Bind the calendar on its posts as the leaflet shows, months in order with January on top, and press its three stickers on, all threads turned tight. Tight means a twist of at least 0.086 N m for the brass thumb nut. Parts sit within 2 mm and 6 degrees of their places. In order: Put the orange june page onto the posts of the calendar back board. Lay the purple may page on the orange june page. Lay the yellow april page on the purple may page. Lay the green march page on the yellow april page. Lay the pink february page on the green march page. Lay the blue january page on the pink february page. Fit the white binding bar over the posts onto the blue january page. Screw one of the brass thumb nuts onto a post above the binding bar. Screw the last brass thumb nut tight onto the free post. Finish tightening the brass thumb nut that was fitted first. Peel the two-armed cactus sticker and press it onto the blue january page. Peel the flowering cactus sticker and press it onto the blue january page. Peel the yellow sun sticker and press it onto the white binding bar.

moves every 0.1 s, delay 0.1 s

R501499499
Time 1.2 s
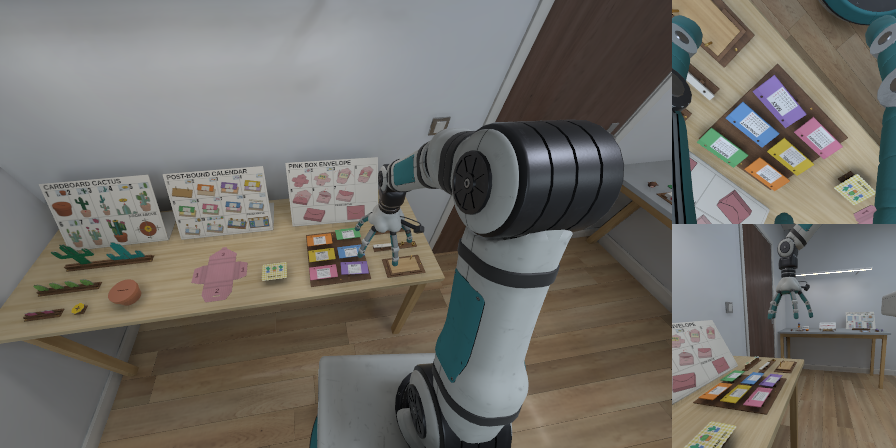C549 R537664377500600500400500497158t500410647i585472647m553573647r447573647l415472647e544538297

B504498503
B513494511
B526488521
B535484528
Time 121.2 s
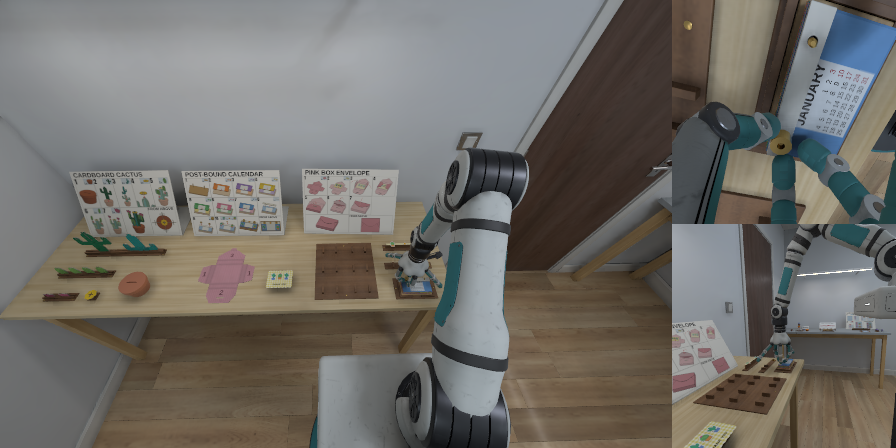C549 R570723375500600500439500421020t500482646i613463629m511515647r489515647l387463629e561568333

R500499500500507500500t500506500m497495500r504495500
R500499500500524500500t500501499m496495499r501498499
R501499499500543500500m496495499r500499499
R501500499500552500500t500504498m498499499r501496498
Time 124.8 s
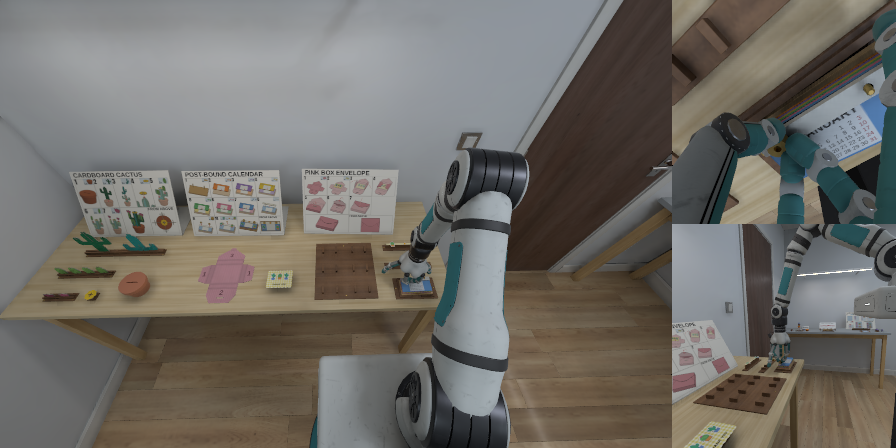C549 R570723376500600500499500400006t500488647i589471645m507505645r499512645l411471645e561568333

Rt500502499m499499500r500498500
Rt500499500m500501500r500501500
Rm500501500
Rm500501499r499500499
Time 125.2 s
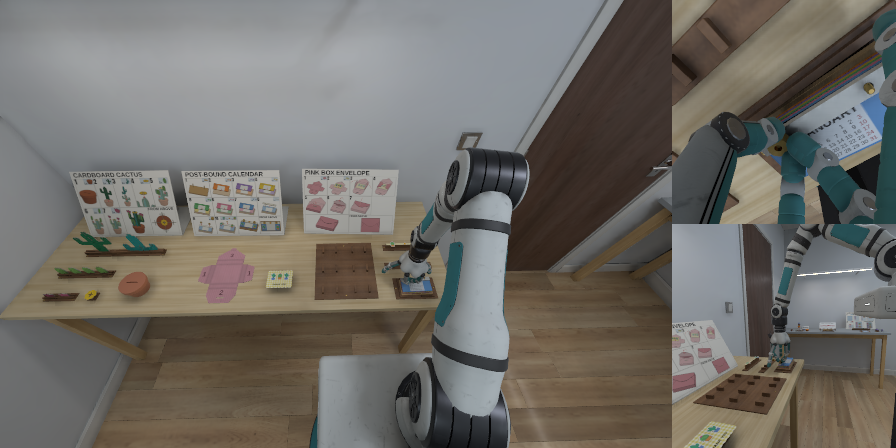C549 R570723376500600500499500400008t500486647i589471645m509505645r500513646l411471645e561568333

Rt500499499m500501499r499500499
Rt500497499m500503499r498501499
Rt500494499i508497496m502509500r494503500l492498496
Rt500493499i513496492m503511501r492503501l487496492
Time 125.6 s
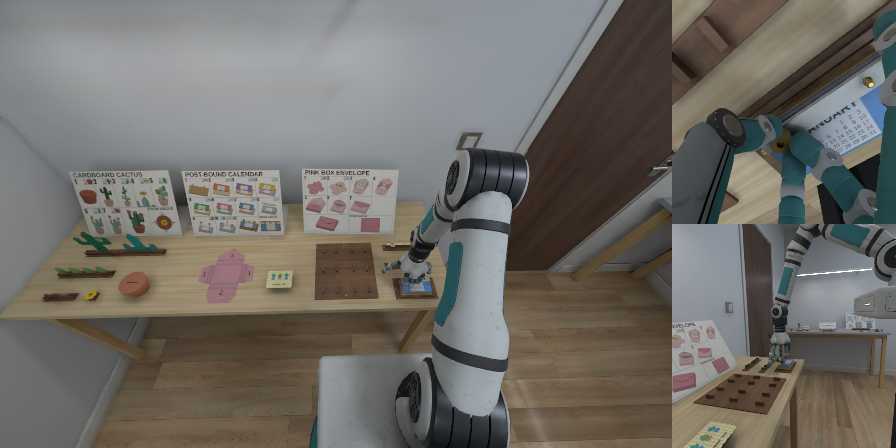C549 R570723375500600500499500400012t500484647i589471645m511506645r498514645l411471645e561568333

Rt500496500i516494489m502511502r492502501l487496492
Rt500499500i515495489m501505502l487496491
Rt500501500i511496492l491497494
Ri507498494r498500500l493498495
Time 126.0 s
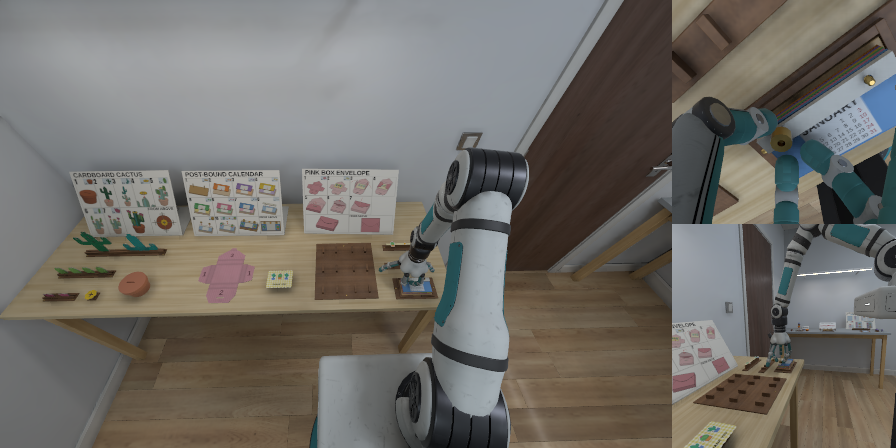C549 R570723375500600500499500400025t500478647i605466636m512517646r490517646l398467637e561568333

Rt500501500i504499497l495498496
Rl495498496
hold
Rl497499498
R501498500
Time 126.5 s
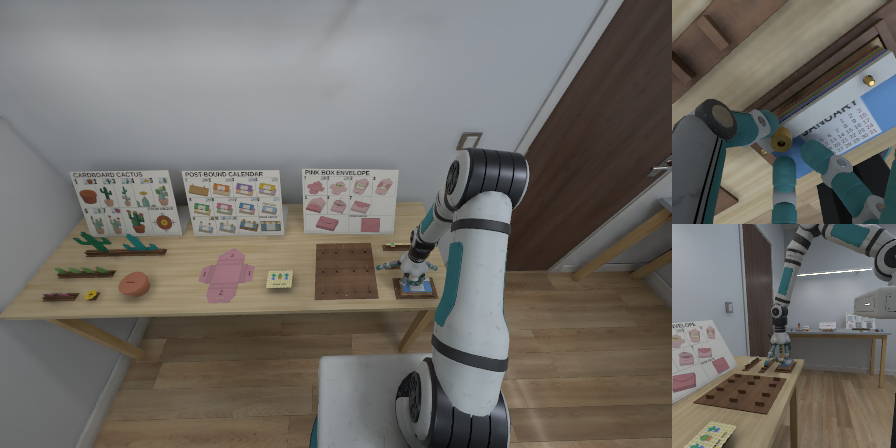C549 R570723375500600500499500400025t500480647i613464629m512517647r488517646l388463630e561568333

R504490502
R508483504500497500500
R512486507500481500500l499500499
R514493509500464500500
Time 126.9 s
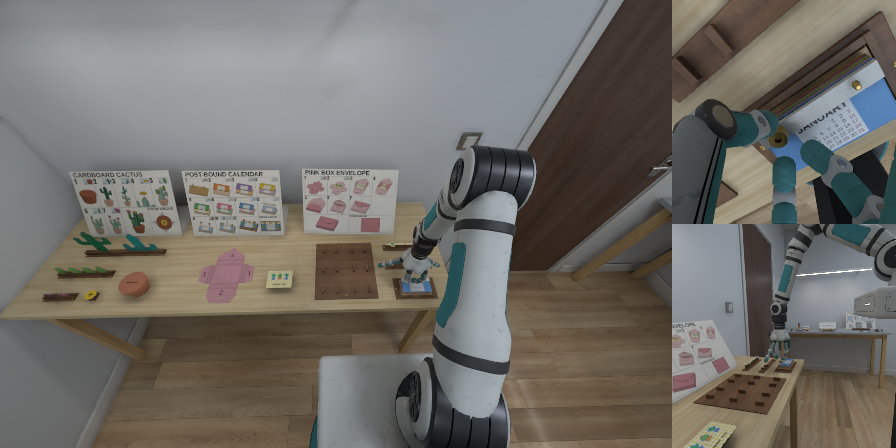C549 R572718377500600500504500400025t500480647i613464630m512517647r488517646l388463630e562566331

R514498508500455500500
R513499507500451500500
R511499507500450500500
R511499507500450500500
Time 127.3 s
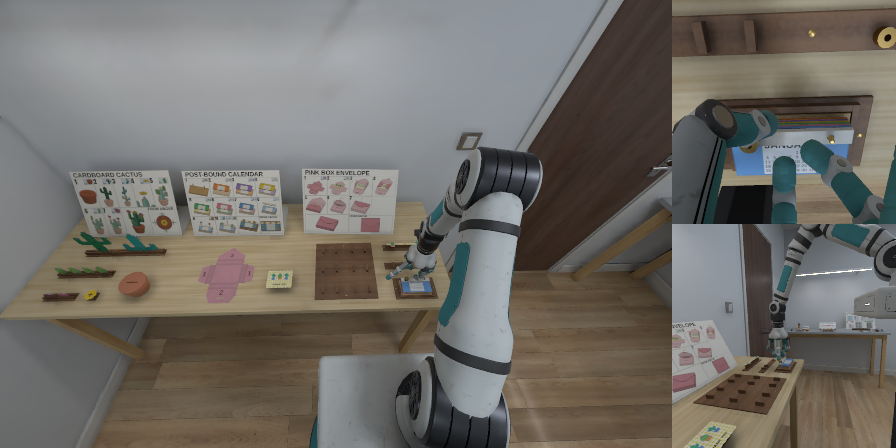C549 R578717381500600500566500425025t500480647i613464630m512517647r488517646l389464631e564566331

R511500506500450500500
R512500506500449500500
R511499506500449500500
R511498507500450500500
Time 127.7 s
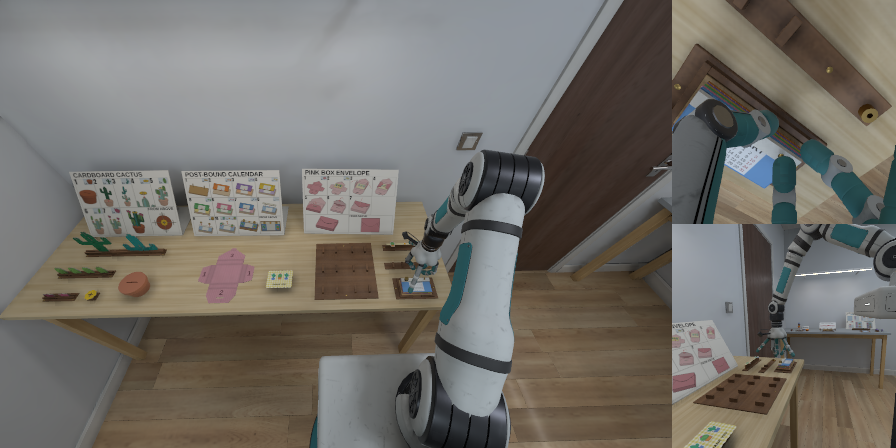C549 R583718384500600500599500490025t500480647i613464630m512517647r488517646l389464631e567568332

R511499507500450500500
R511500507500450500500
R511500506500450500500
R511499507500449500500
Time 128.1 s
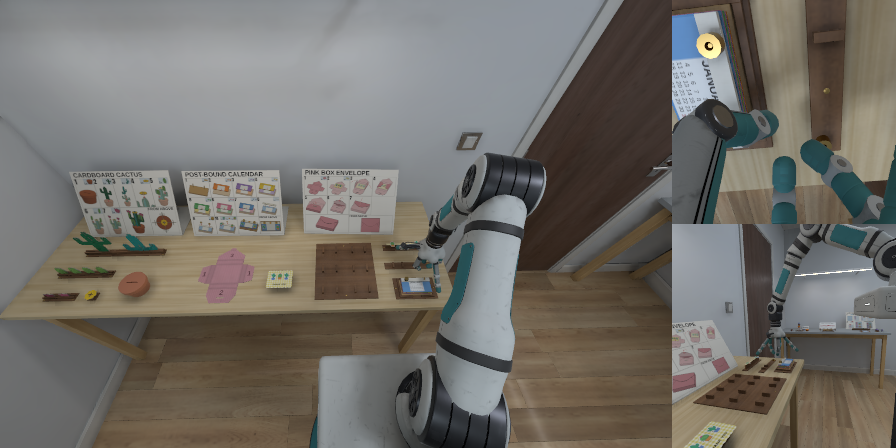C549 R587718387500600500580500560025t500480647i613464630m512517647r488517646l389464631e569570333

R511499507500449500500
R511499507500450500500
R514500508500455500500
R519501512500466500500
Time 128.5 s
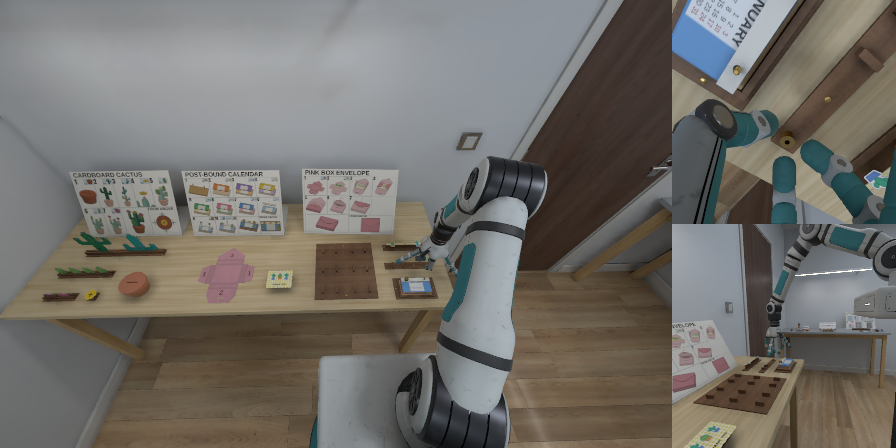C549 R592718391500600500518500598025t500480647i613464630m512517647r488517646l389464631e571573333

R521505513501479500500
R515512509
R508514504500498500500
R502508501
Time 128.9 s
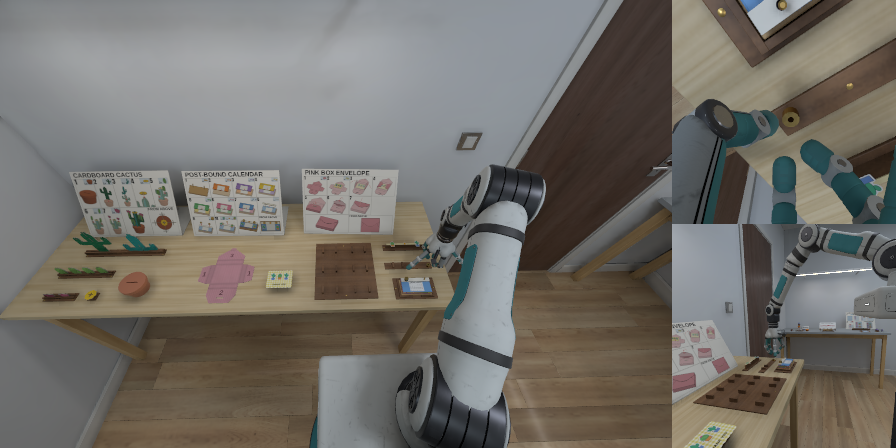C549 R599721395500600500492500600025t500480647i613464630m512517647r488517646l389464631e575578335

hold
hold
hold
hold
hold
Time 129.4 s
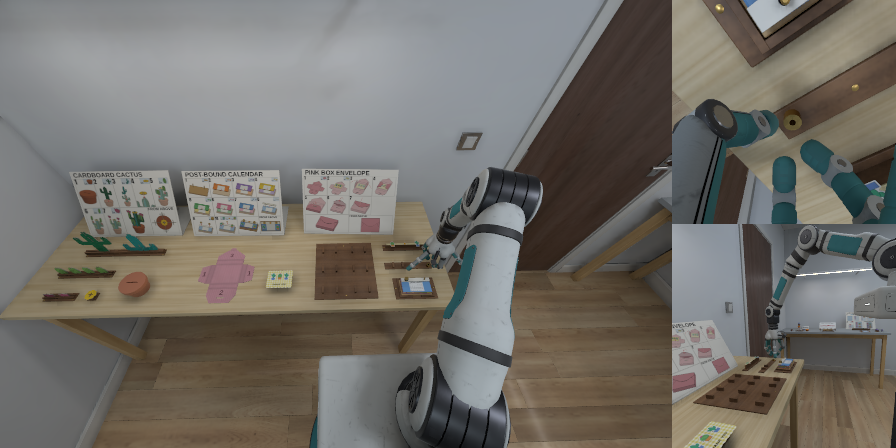C549 R599723396500600500492500600025t500480647i613464630m512517647r488517646l389464631e576580336

R500499500
hold
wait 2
R497508500
R495516501
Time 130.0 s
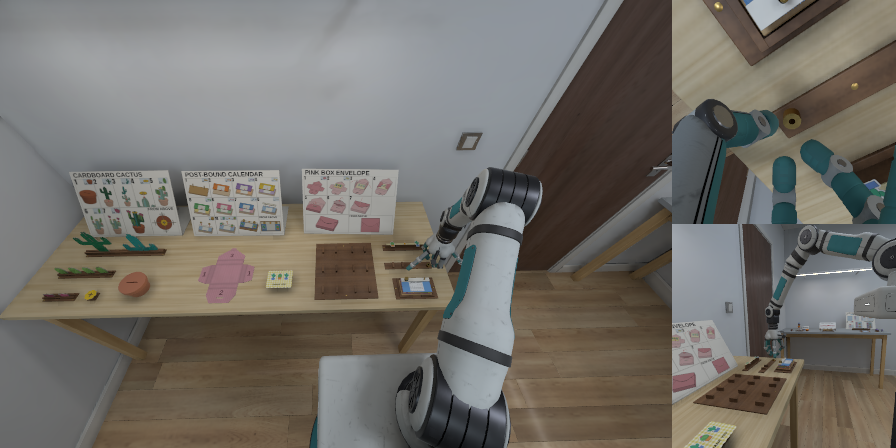C549 R599723396500600500492500600025t500480647i613464630m512517647r488517646l389464631e576581336

R496519501
R498515500
R499509499
hold
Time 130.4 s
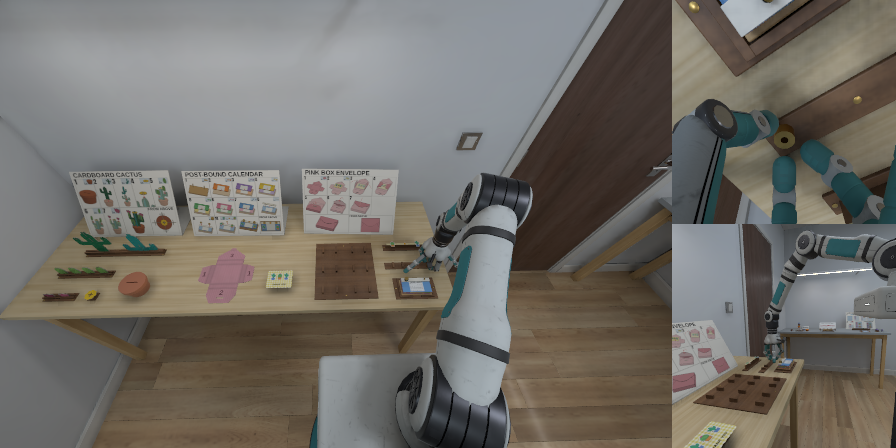C549 R598730396500600500492500600025t500480647i613464630m512517647r488517646l389464631e576586339

hold
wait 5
Rt500503500m498498500r501498500
Rt500505500m497496500r502497500
Rt500505500r502497500
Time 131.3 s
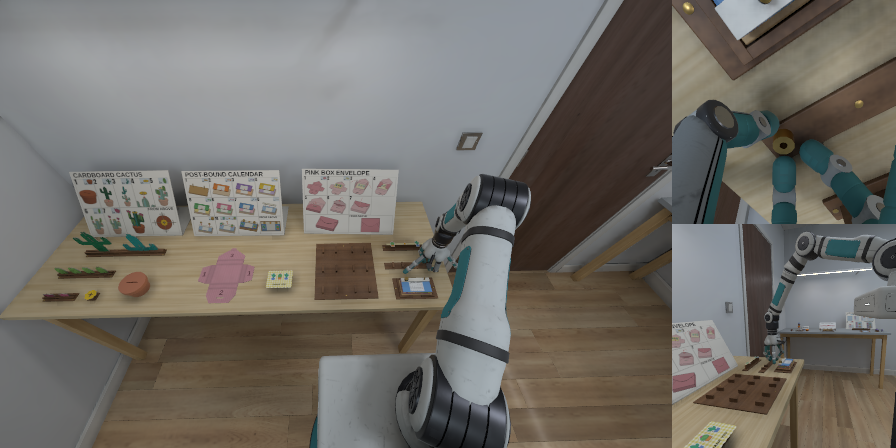C549 R598731397500600500492500600023t500481647i613464630m512516646r488516646l389464631e576587339

Rt500505500m497496500r502496500
Rt500505500m497496500r502496500
Rt500505500m497496500r503496500
Rt500500499m500499500r502498500
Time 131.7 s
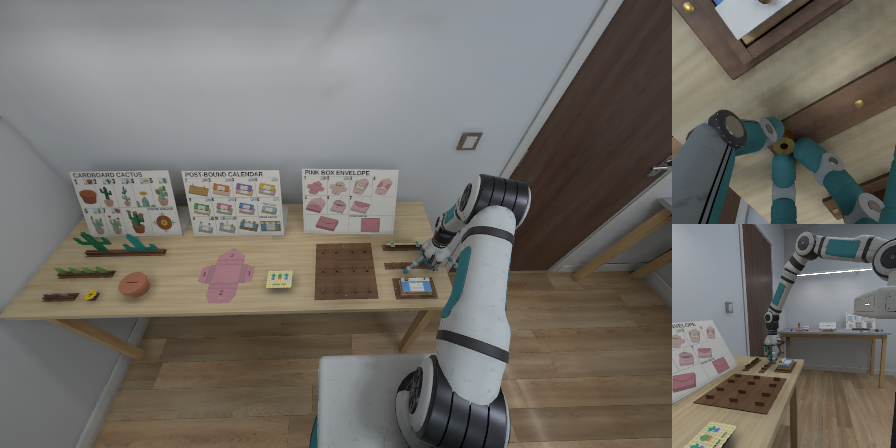C549 R598731397500600500492500600013t500486647i613464630m509512647r490513647l389464631e576586339

Rt500504497m498498498r502498498l499500499
Rt500507495i497501503m497495496r503496496l502501502
Ri494502505l506502505
R500495499i494502505l507502506
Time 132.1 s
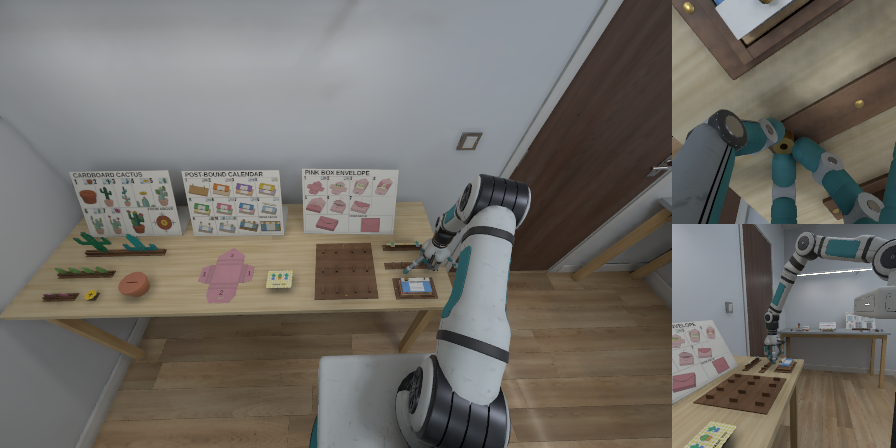C549 R598731396500600500492500600012t500487646i611464631m508511646r491512646l390465632e576586339

R500485499t500506497i494502505m497496498l507502506
R500477498501495499500i494502505l506502505
R499474496500487499500i494502505
R497478494500475500500i494502504m496496497
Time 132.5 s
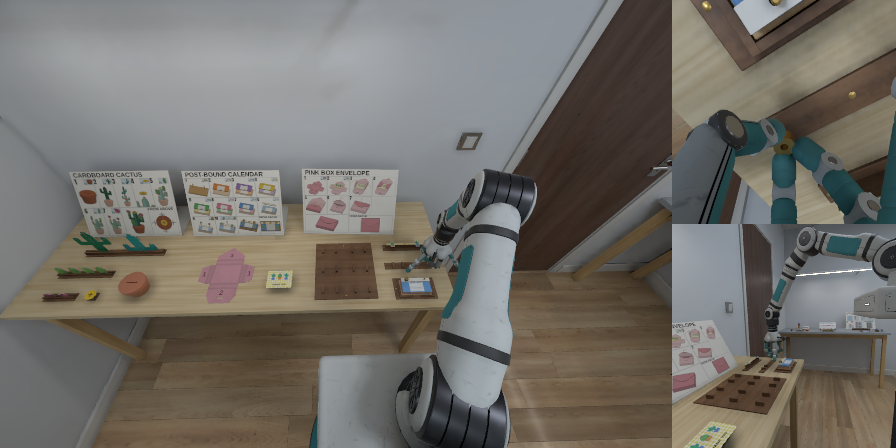C549 R598724396501600501486500599012t500487646i604466637m509511646r491512646l398467638e575582337

R496485492500464500500
R495491490499459500500
R494495488499457500500i496501503r503496498
R494497488500456500500i494502503
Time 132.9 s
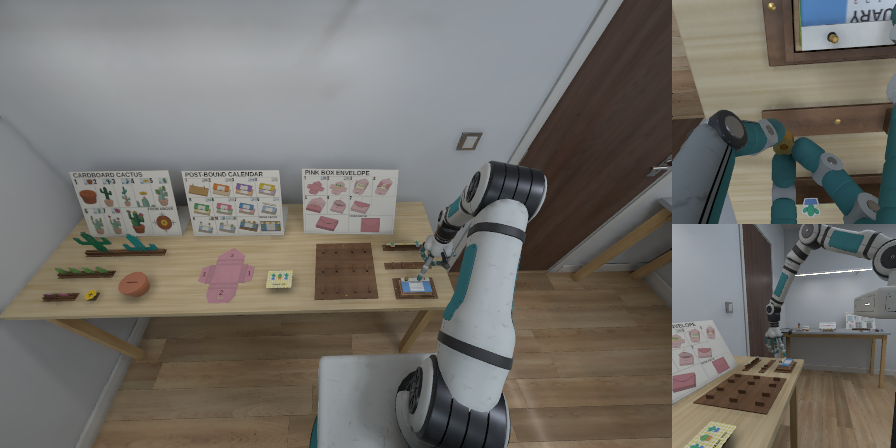C549 R596719393501600500438500579011t500487646i599468640m508511646r491512646l401468641e574576334

R495498487500456500500i495501503
R494499487500457500500i499500500
R494499488500457500500i498500501
R494499488500456500500
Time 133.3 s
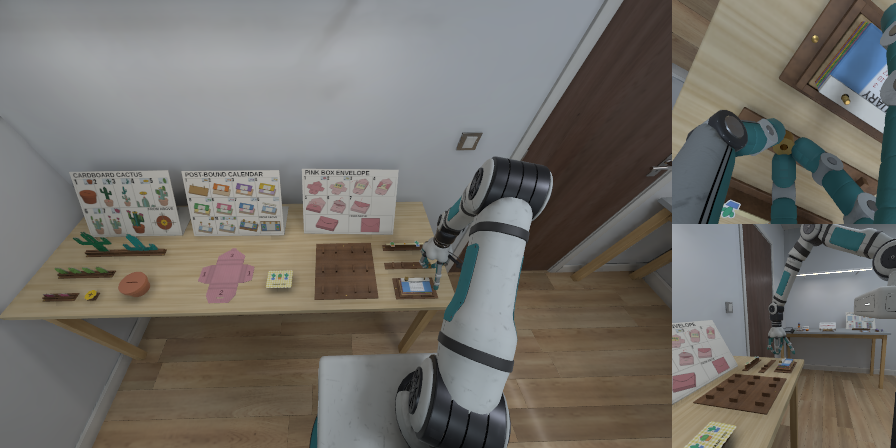C549 R593718388500600500403500525011t500487646i594469643m508511646r491512646l401468641e573572333

R494499487499456500500
R494499487500457500500
R494499488500457500500
R494500487500456500500
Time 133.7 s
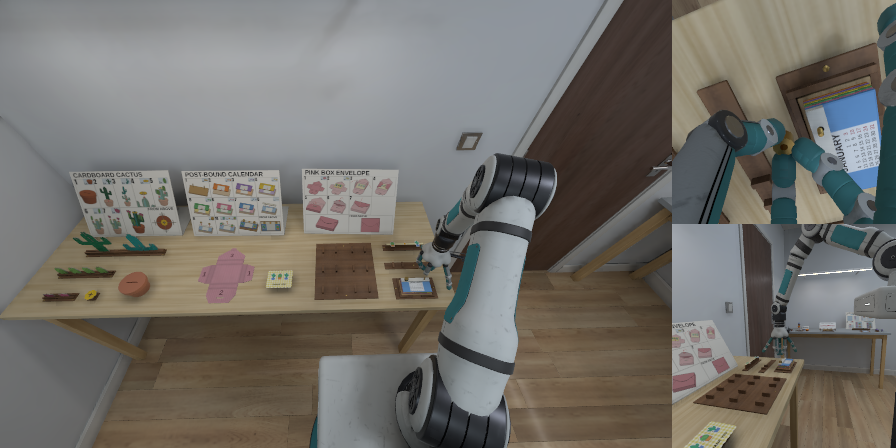C549 R591718383500600500408500461011t500487646i592470644m508511646r491512646l401468641e572570331

R494500487500456500500
R495501488500464500500
R495504489500478500500
R496505492500490500500
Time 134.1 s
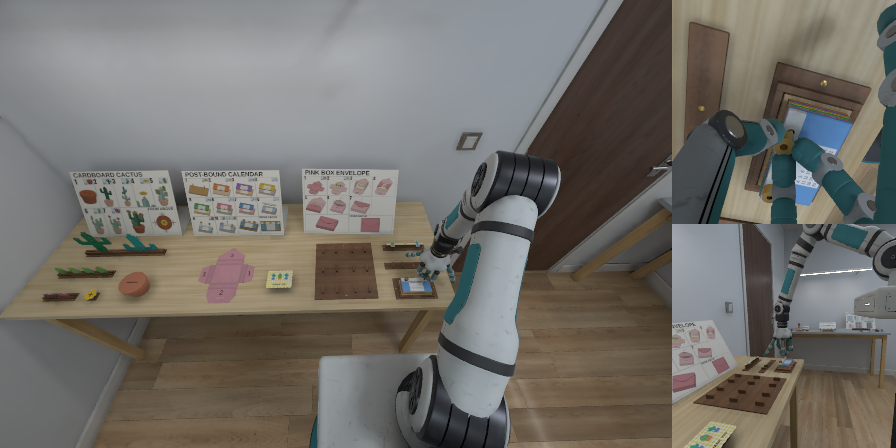C549 R589719378500600500443500418011t500487646i592470644m508511646r491512646l401468641e571568330

R498503495
R500500498500499500500
hold
hold
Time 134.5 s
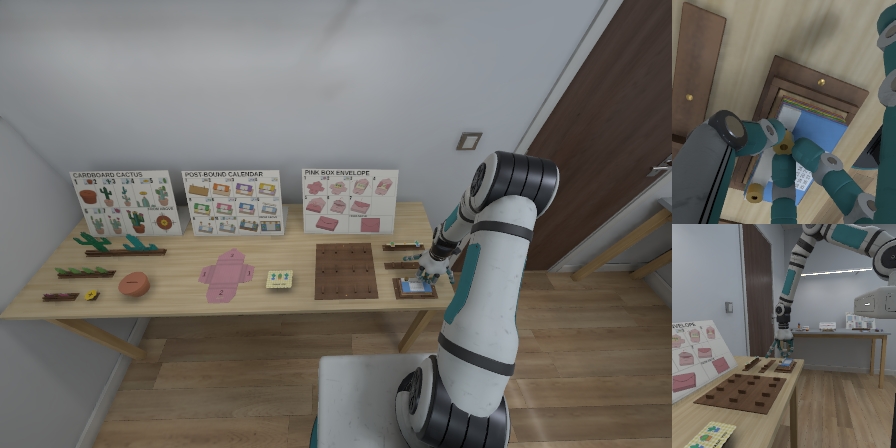C549 R588720376500600500448500415011t500487646i592470644m508511646r491512646l401468641e571568330

hold
R500500500
R500501500
R499502500
R500502499
R500502499
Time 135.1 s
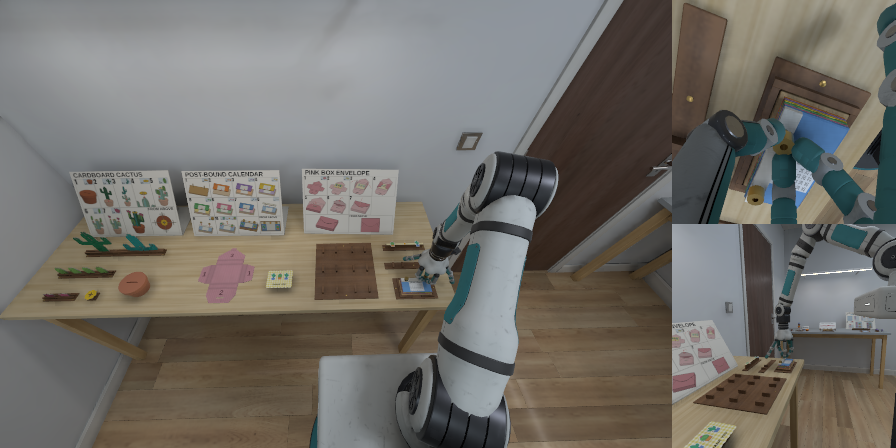C549 R588721376500600500448500415011t500487646i592470644m508511646r491512646l401468641e571569331

R500502499
R500502499
hold
hold
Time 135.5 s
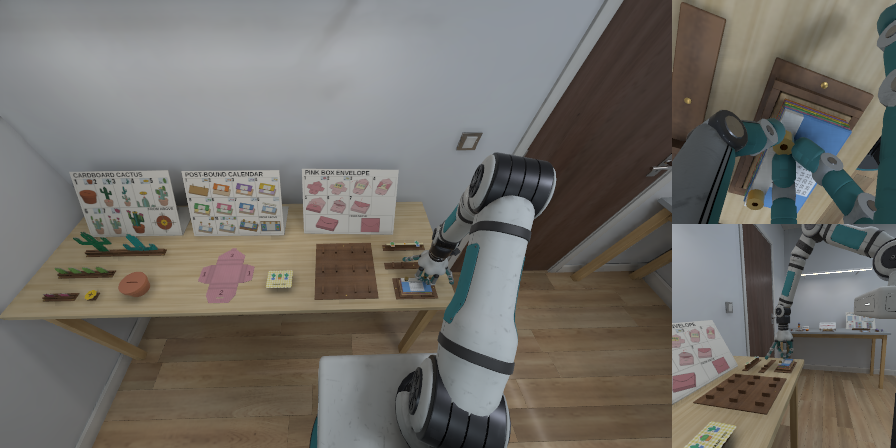C549 R588722376500600500448500415011t500487646i592470644m508511646r491512646l401468641e571570331

hold
R500499499500522500500t500507497m495495497r504494497
R500499499500543500500t500507496m495494496
R500500499500552500500
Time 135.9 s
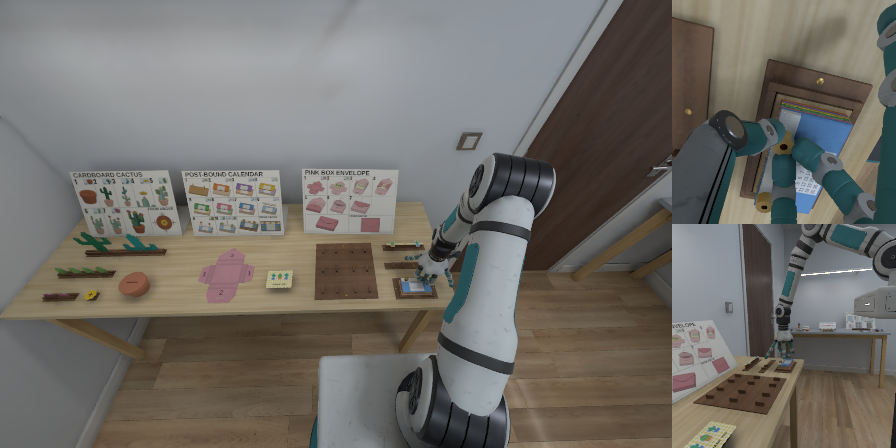C549 R588722376500600500431500428011t500487646i592470644m508511646r491512646l401468641e571570331

R500500499500553500500r504494496
R500499499500553500500
R500499499501553500500
R500499499501553500500
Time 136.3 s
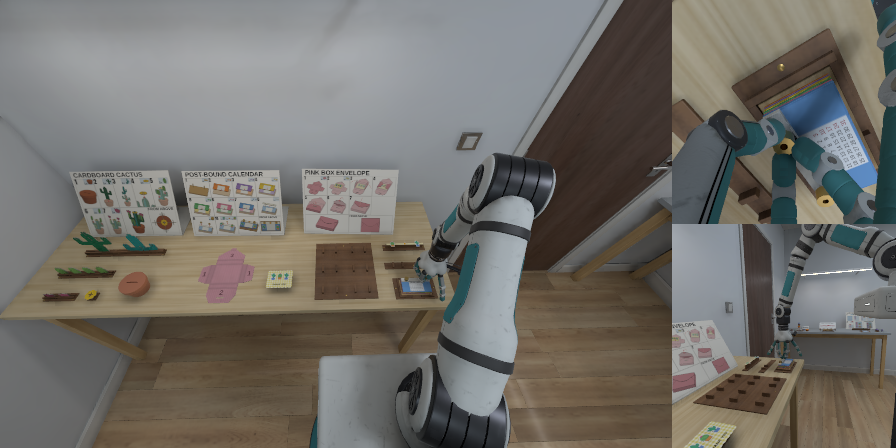C549 R588722376500600500400500497011t500487646i592470644m508511646r492511646l401468641e571570331

R500499499500552500500
R500500500500552501500
R500500500500553500500
R500499499500553500500
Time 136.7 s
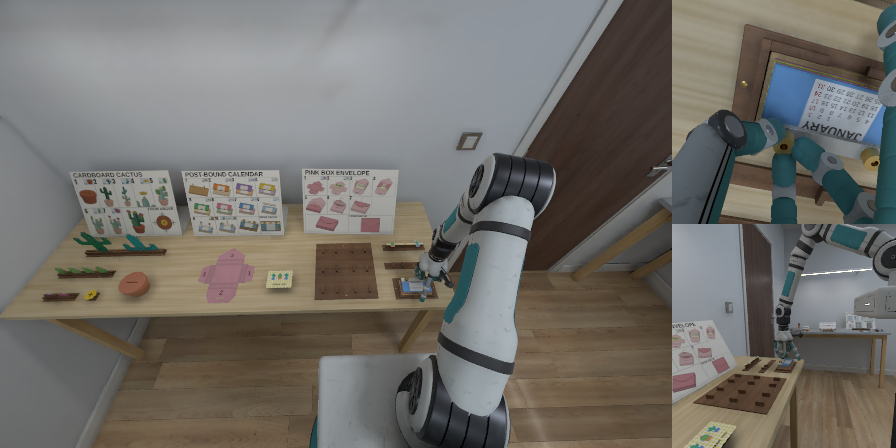C549 R588723376500600500427500569011t500487646i592470644m508510646r492511646l401468641e571570331

R500499499500553500500
R500499499500553500500
R500499499500553500500
R500499499500553501500
